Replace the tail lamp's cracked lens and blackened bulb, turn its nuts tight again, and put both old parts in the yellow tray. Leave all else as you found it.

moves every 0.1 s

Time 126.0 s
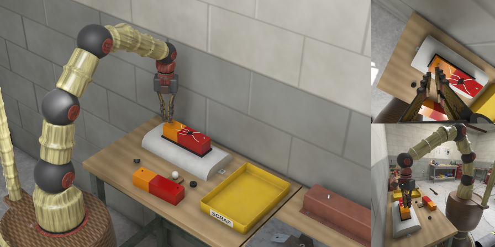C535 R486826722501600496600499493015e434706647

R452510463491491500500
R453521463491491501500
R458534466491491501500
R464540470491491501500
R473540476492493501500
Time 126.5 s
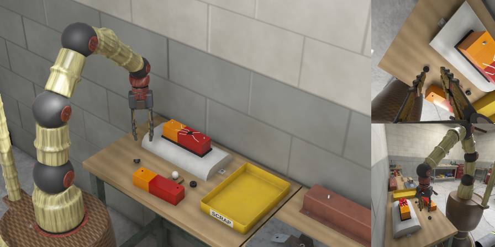C535 R465837706503598483600498508043e426704645

R481533483495496501500
R490522491498498501500
R495512495
R499503498
R500500498500500500500
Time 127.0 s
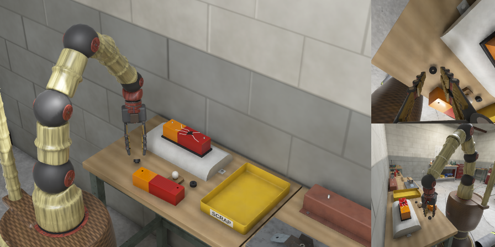C535 R458850701503597476599500514043e426708649

hold
hold
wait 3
R499503499
R499509499
R499516499
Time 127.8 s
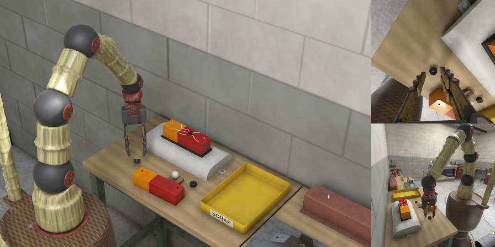C535 R458851700503597476599500514043e426709651

R500518499
R500514499
R500507499
R500502499
hold
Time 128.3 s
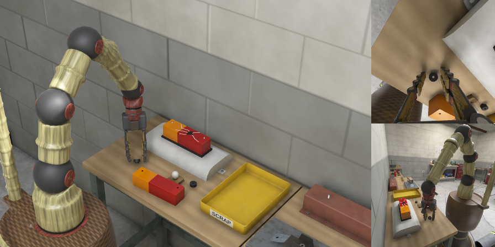C535 R458859701503597476599500514043e428712654

hold
R500498498500500500460
R500498498500500500460
R500499499500500500460
R500499499
hold
R500498499501500500463
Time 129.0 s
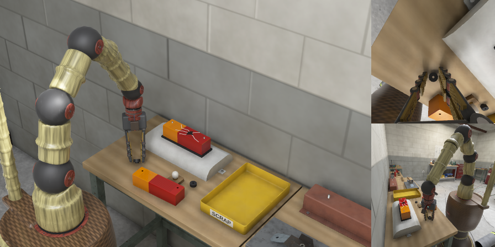C535 R458859701503597476599500514029e428712654

hold
R500498498500500500500
hold
hold
hold
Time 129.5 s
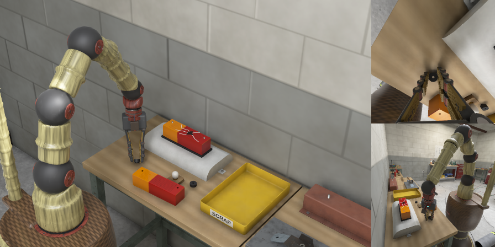C535 R458859700503597476599500514024e428712654

hold
hold
hold
R500496499501500500500
R500493499503500500500
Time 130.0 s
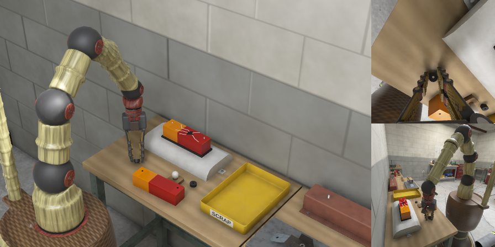C535 R458859700503597476599500514023e428712654

R500491498507500501500
R500491497510500501500
R500492497514500502500
R500494497516500503500
R500496496518500503500
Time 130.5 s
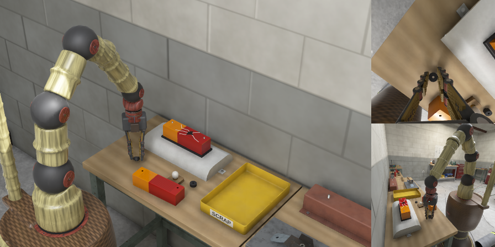C535 R458855700500600495599500514023e426706643

R500497497519500503500e501489477
R500498496519500502500
R501499497518501502500
R500501496515501502500
R500501496514500502500
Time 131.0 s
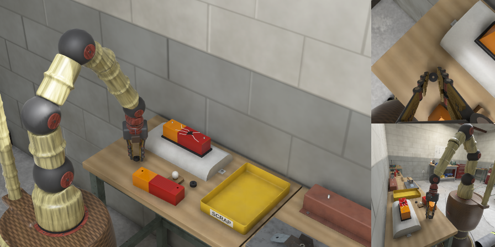C535 R458855699496596526599500513023e426704631

R500502497511500501500
R500503498508500501500
R500503499
R501502499
R500502499
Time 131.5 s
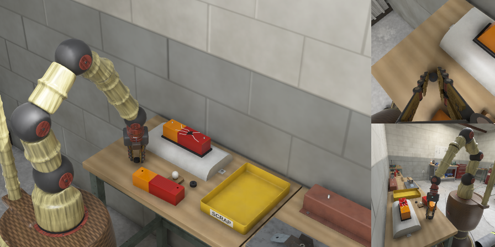C535 R458857698495593537599500514023e424708625

R499502498500500500518
R499501498
hold
hold
hold
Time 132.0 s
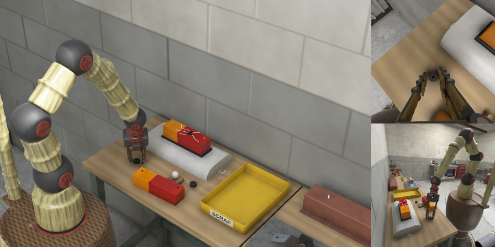C535 R458858698495593537599500514033e424709625

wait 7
R500499500
hold
hold
hold
R500496499498498499500
